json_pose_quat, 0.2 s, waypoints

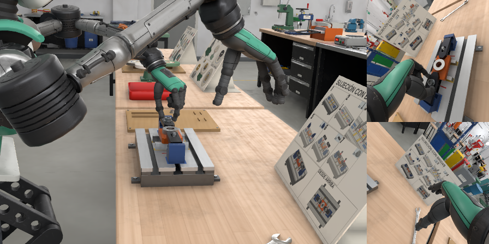R 467 -400 258, 0 1 -100, 100 0 0, 96, tips 15 -12 123, 21 106 124, 4 106 125, -13 107 122, -28 104 102. L 489 43 107, 0 -1 -100, -52 86 -1, 16, tips 15 -25 124, 15 -69 126, 6 -43 73, -10 -40 65, -22 -39 58. Base. Camera 32 -1099 437, 39 88 -27, 92 -39 4
{"right": {"position": [0.467, -0.400, 0.258], "rotation": [0.004, -0.706, -0.708, -0.002], "gripper": 0.096, "thumb": [0.015, -0.012, 0.123], "index": [0.021, 0.106, 0.124], "middle": [0.004, 0.106, 0.125], "ring": [-0.013, 0.107, 0.122], "little": [-0.028, 0.104, 0.102]}, "left": {"position": [0.489, 0.043, 0.107], "rotation": [0.000, -0.269, 0.963, -0.005], "gripper": 0.016, "thumb": [0.015, -0.025, 0.124], "index": [0.015, -0.069, 0.126], "middle": [0.006, -0.043, 0.073], "ring": [-0.010, -0.040, 0.065], "little": [-0.022, -0.039, 0.058]}, "base": [0.000, 0.000, 0.000]}

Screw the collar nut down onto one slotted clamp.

{"left": {"position": [0.488, 0.041, 0.107], "rotation": [0.000, -0.447, 0.895, -0.006], "ring": [-0.010, -0.041, 0.066], "little": [-0.022, -0.039, 0.059]}}
